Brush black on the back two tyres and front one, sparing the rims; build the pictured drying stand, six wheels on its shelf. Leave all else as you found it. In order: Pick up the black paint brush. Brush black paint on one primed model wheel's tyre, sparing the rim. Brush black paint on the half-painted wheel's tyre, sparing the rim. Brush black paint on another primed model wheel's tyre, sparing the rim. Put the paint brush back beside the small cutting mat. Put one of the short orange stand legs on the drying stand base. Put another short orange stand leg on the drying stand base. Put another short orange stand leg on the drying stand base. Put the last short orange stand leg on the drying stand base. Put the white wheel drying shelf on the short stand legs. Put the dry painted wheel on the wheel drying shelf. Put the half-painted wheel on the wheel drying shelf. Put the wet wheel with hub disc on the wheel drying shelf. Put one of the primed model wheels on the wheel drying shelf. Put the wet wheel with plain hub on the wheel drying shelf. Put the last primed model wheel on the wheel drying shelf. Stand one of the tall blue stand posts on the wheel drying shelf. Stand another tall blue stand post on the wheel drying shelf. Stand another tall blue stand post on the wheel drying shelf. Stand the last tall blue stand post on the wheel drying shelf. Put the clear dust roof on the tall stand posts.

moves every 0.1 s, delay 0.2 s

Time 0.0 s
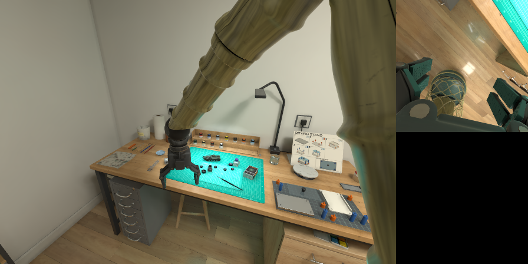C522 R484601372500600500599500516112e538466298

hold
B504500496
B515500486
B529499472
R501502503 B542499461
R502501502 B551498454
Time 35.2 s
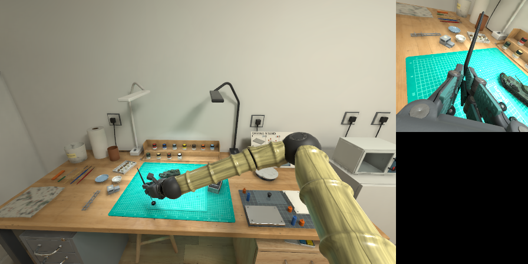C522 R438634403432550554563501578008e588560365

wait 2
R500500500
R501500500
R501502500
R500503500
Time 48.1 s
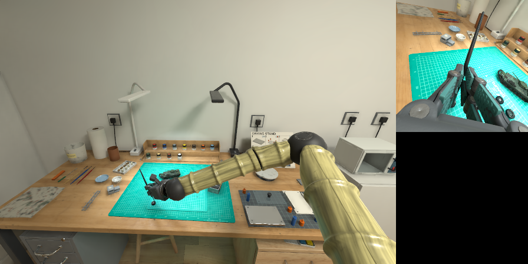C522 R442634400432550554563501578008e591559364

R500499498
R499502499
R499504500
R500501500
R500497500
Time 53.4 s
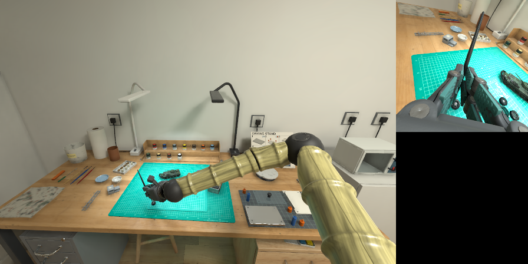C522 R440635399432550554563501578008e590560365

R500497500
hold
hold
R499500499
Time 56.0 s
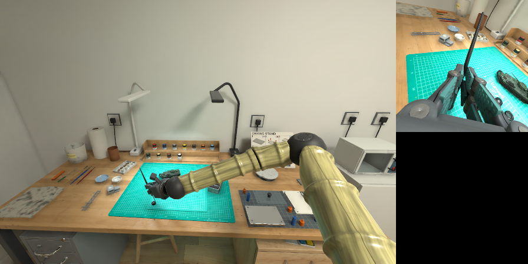C522 R442634402432550554563501578008e591560364

R500504499
R500501500
R500496500e499492499
Re499492499
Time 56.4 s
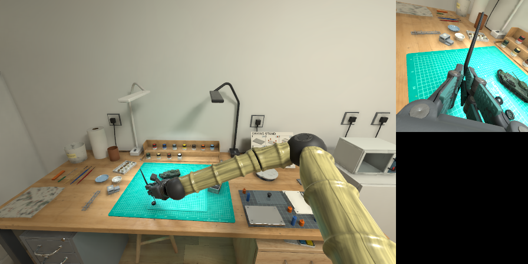C522 R442635402432550554563501578008e591561364

hold
hold
hold
R500499499
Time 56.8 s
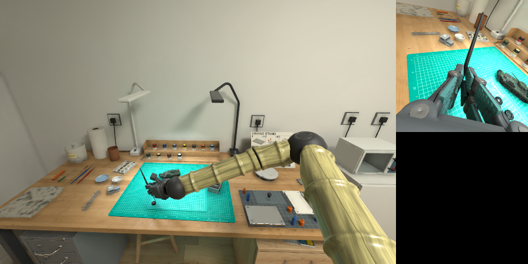C522 R442634402432550554562501578008e591559364

R500500498
R500502499
R500503499
R500501500
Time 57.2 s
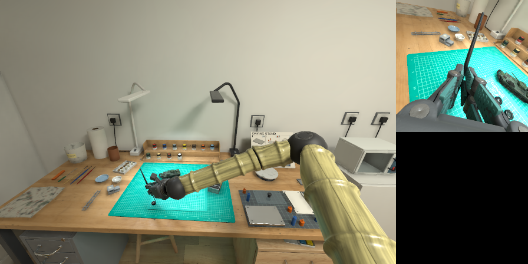C522 R442634402432550554563501578008e591559364

R500497500
hold
hold
hold
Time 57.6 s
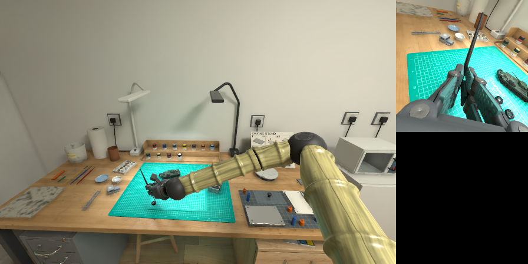C522 R442634402432550554563501578008e591559364

R499500499
R499500498
R500502498
R500503499
R500500500
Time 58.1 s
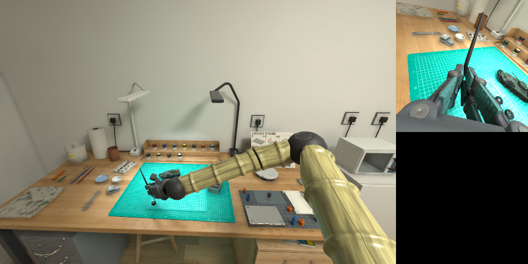C522 R442634401432550554562501578008e591559364

R499497500
hold
R500499500
hold
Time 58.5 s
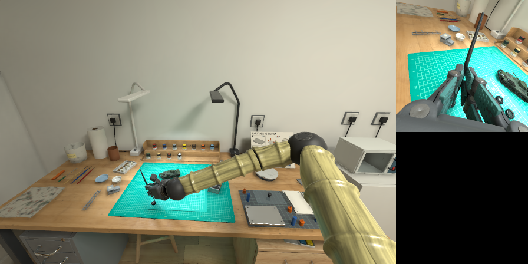C522 R442634401432550554563501578008e591559364

hold
R499500499
R499500498
R500502499
R500503500
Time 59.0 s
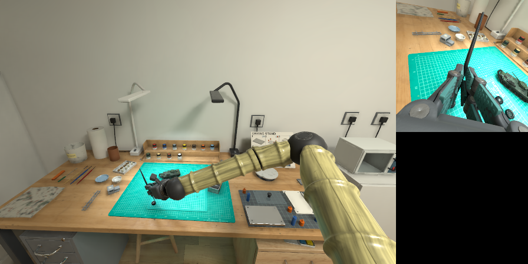C522 R442634401432550554563501578008e591559364

R500501500
R499497499
hold
R500498500
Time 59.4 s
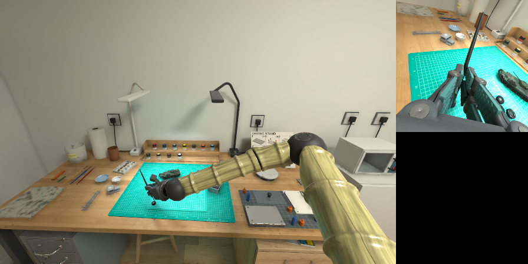C522 R442635401432550554563501578008e591560364

hold
R500500500
hold
R499500499
hold
R500502499
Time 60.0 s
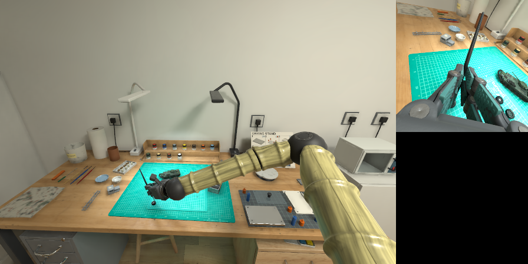C522 R442634401432550554563501578008e591559364

R500504499
R500501499
R500497500
R500496500
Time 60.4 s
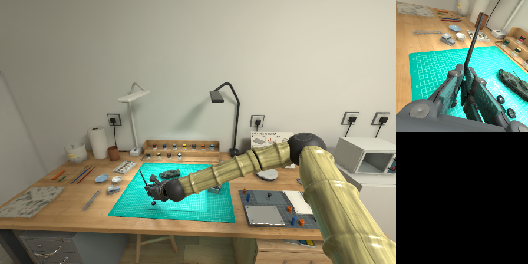C522 R442635400432550554563501578008e591560364

hold
hold
R499500499
R498500498
R499502499
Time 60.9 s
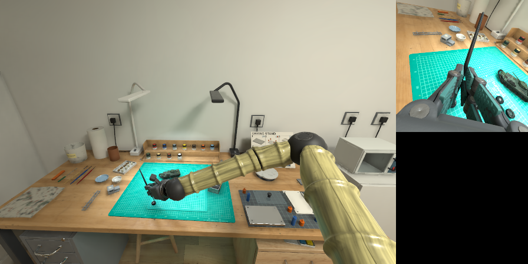C522 R442634400432550554563501578008e591559364

R500504500
R500501500
R500497500
R500496499
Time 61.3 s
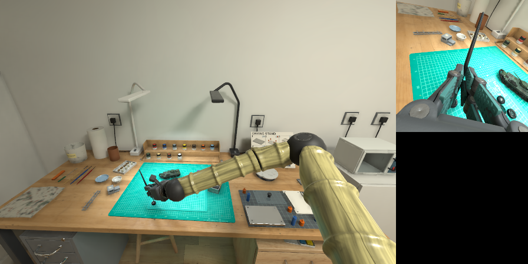C522 R442635400432550554563501578008e591560364

hold
hold
R499500500
hold
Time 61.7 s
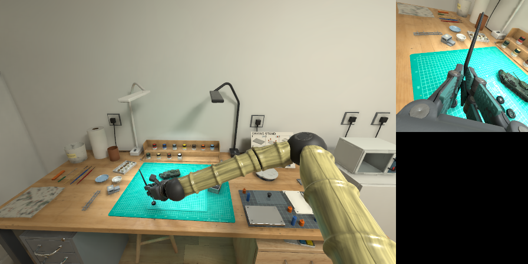C522 R442634400432550554563501578008e591559364

hold
R499500499
R499502499
R499504499
R500501500
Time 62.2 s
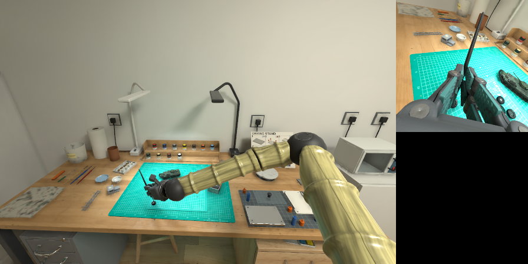C522 R441634400432550554563501578008e591559364

R500496500
hold
hold
hold
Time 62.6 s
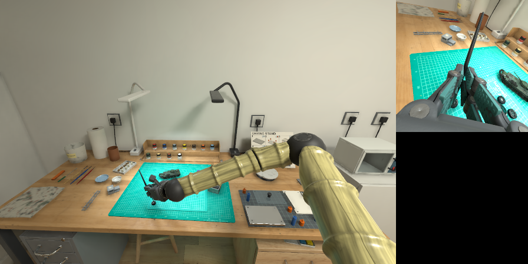C522 R441634400432550554563501578008e591560364

hold
R499500499
hold
R499502500
R499503500
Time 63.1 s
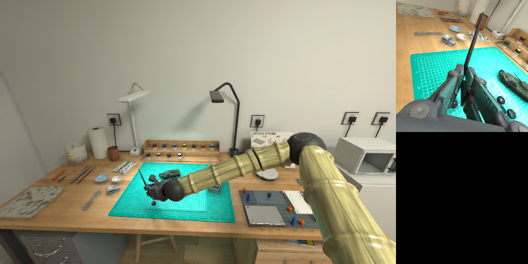C522 R441634399432550554563501578008e591560364

R499501500
R500497500
hold
hold
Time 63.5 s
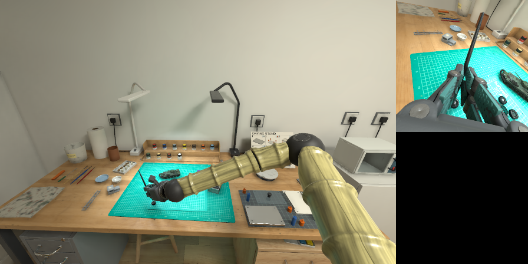C522 R441635399432550554563501578008e590560364

hold
R499500499
R498500499
R498502499
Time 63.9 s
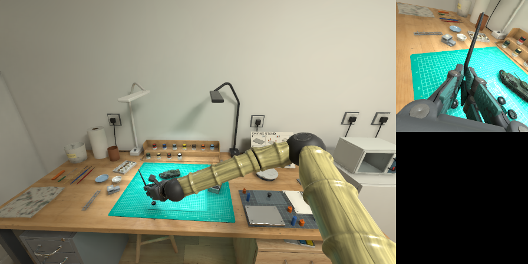C522 R441634399432550554563501578008e591560364

R499503500
R500500500
R500496500
hold
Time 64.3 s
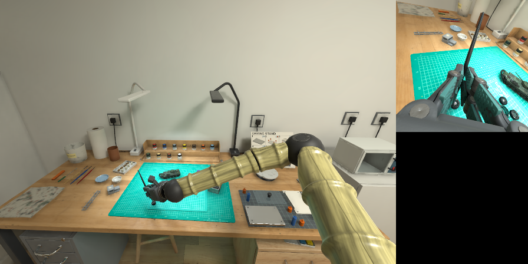C522 R440635399432550554563501578008e590561365

hold
hold
R499500499
R498500499
R499502499
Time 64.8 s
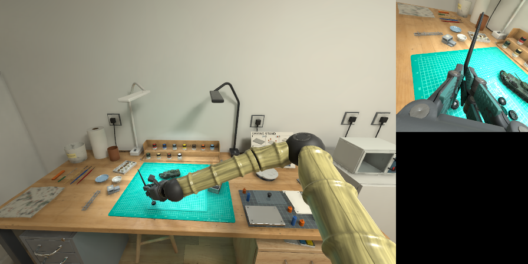C522 R440634399432550554563501578008e590560364

R500504500
R500501500
R500496500
hold
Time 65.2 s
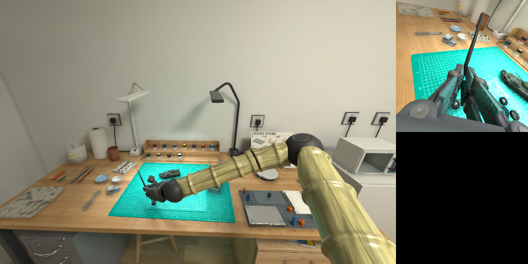C522 R440635399432550554563501578008e590561365

hold
hold
R498500500
R497500500
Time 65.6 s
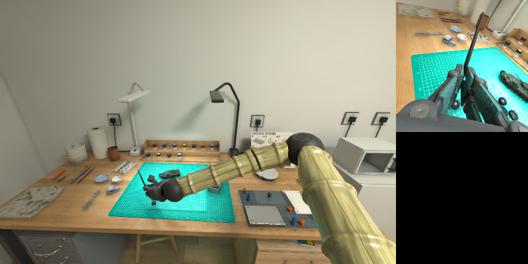C522 R440634399432550554563501578008e590560364

R498502500
R500503500
R500500500
R500497500
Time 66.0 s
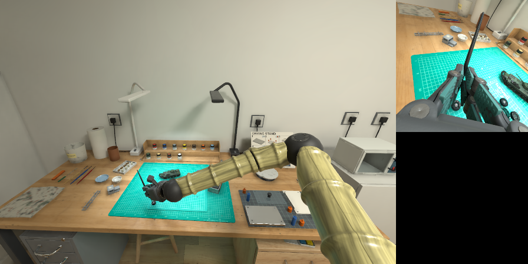C522 R439635399432550554563501578008e589560365

hold
R500499500
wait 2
R504495506e502490498
R510490514e508484495
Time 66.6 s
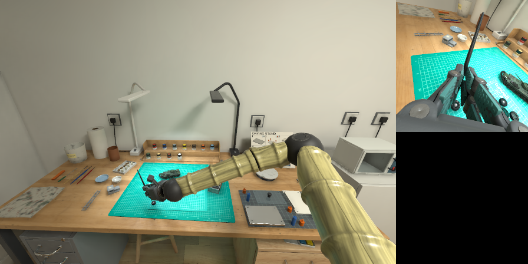C522 R440634399432550554563501578008e589560365

R518488524e514486493
R523489531
R524488534
R523489532
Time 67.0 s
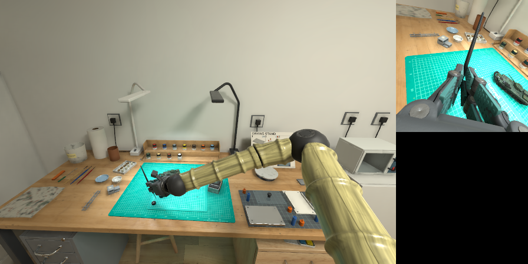C522 R444631405432550554563500578008e593556363

R519493525
R513496518
R507499509
hold
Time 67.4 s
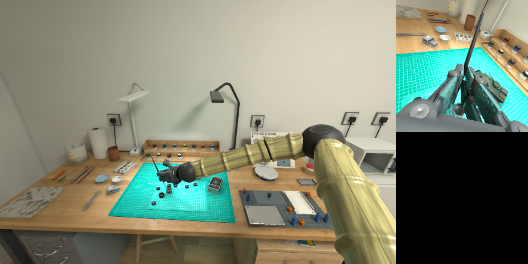C522 R454627419432550554562501578008e599551360

hold
hold
R499507500
R499513500
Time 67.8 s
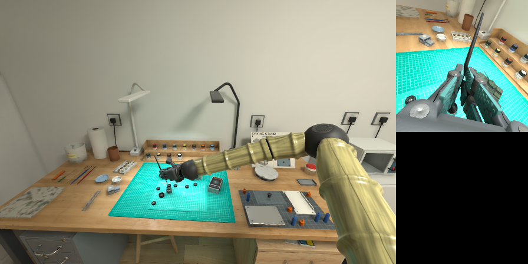C522 R456627421432550554562500578008e600550359

R500514499e505521503
R503511497e509520501
R504510496e509516500
R504508497
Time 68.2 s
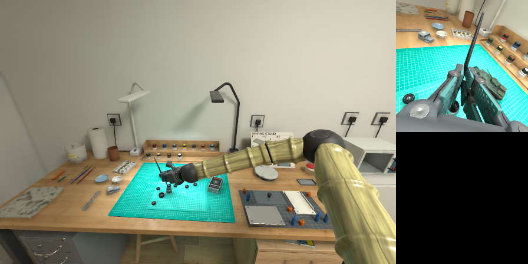C522 R456632421432550554562500578008e601555360

R502506498
hold
hold
R499498500
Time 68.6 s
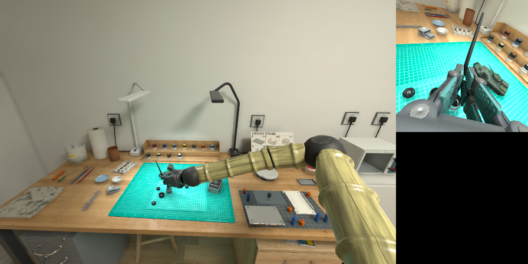C522 R457635420432550554563500578008e603561360

R496492502
R493484504
R492479500
R492480492
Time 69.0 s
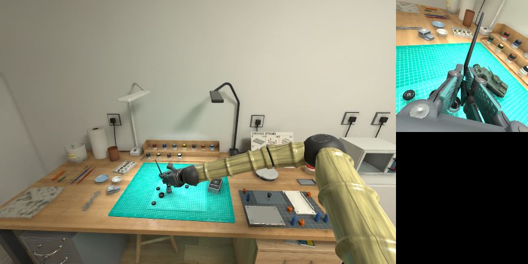C522 R457633420432550554563500578008e602559360

R485492479
R476506467
R471513461e480516510
R472513462
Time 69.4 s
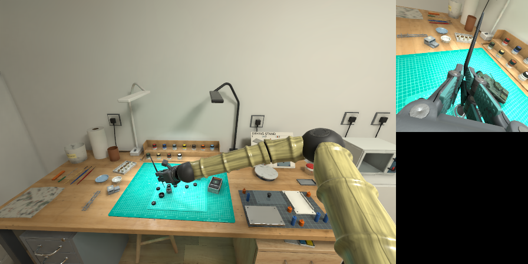C522 R450627415432550554563500578008e599554360

R480513471
R488513482
R494507492
hold
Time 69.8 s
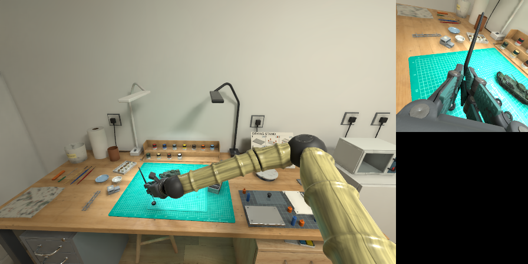C522 R441633401433550554563500578008e592561364

hold
hold
R500502501
R500503501
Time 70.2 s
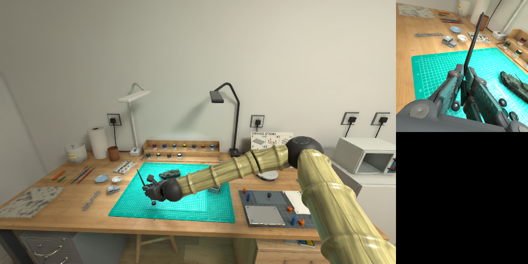C522 R439634399432550554563500578008e591564365

R500503500
R500503499
R500500499
R500497500
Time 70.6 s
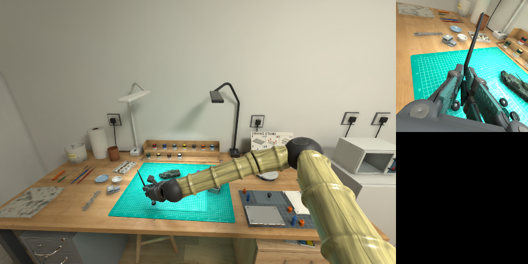C522 R440635399432550554563501578008e591564365

hold
R500499500
hold
hold
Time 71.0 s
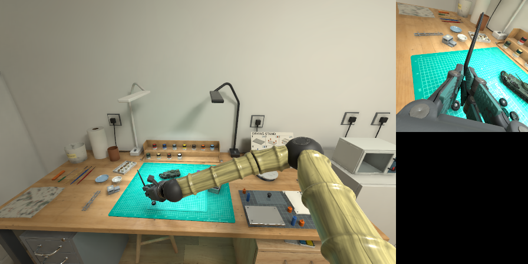C522 R440635399432550554563501578008e591564365

R500499500
R501500500
R501502500
R501503500
R500500500
R499497500
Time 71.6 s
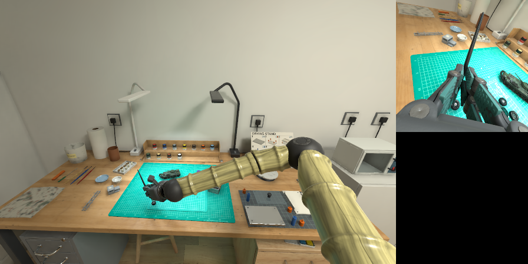C522 R440635399432550554563500578008e591564365

R499497500501500499500
R500499500
R500500499500500500500
hold
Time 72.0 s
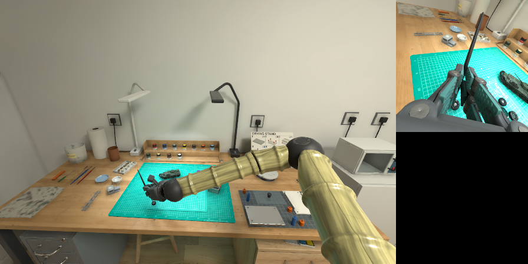C522 R440634400433550554563500578008e591564365

hold
R501500500
hold
R501502500
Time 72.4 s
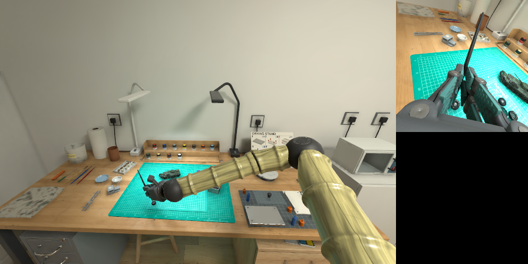C522 R440634399433550554563500578008e591564365

R500503500
R500500500
R500497500
R500497500
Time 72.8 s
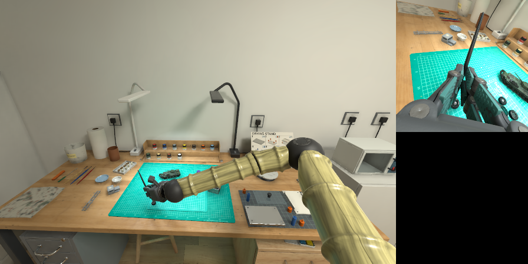C522 R441635399433550554563500578008e591565365

hold
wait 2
R501500501
R501502501
R501503500
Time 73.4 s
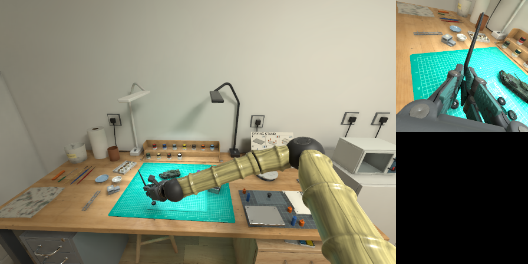C522 R441634400433550554563500578008e592564365

R500500499
R499497500
R499497500
R500499500
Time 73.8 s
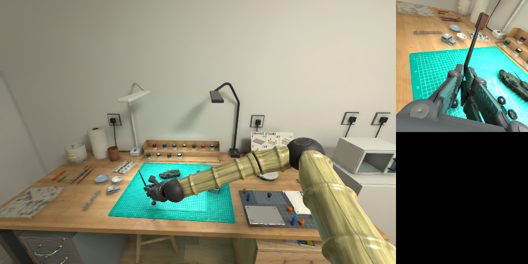C522 R441635400432550554563500578008e592565365

hold
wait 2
R501500501
R501502501
R500503500
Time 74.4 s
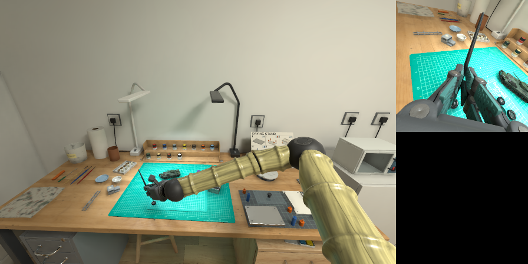C522 R441634400433550554563500578008e592564365

R499500499
R500497500
R500497500
hold
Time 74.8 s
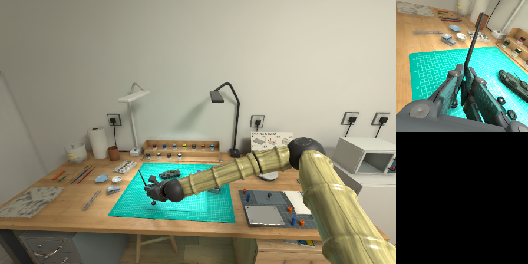C522 R441635400432550554563500578008e592565365

hold
R500499500
R501500501
R501502501
R500503500
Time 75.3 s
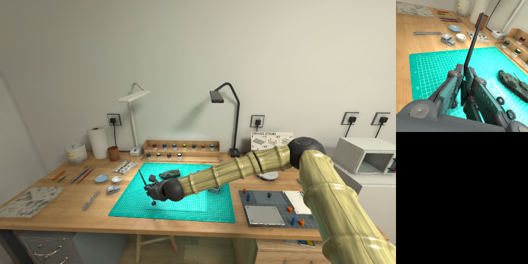C522 R441634400433550554563500578008e592564364

R500500499
R500497499
R500497500
hold
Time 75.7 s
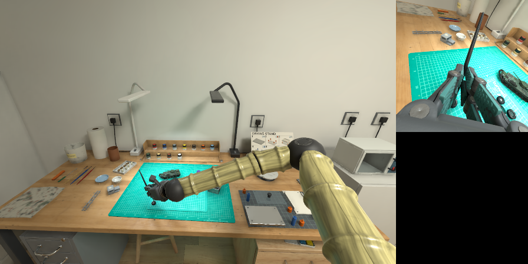C522 R442635400433550554563500578008e592565364

hold
hold
R500500501
hold
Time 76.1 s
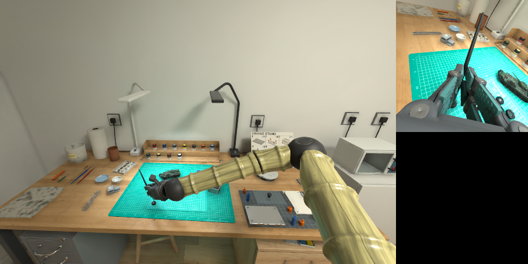C522 R442634400433550554563500578008e593564364

R500502501
R500503500
R500500500
R500497500
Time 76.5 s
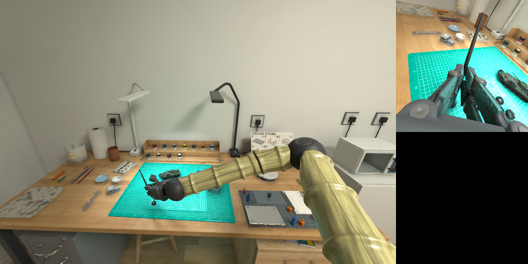C522 R442635401433550554563500578008e593564364

R500497499
hold
hold
hold
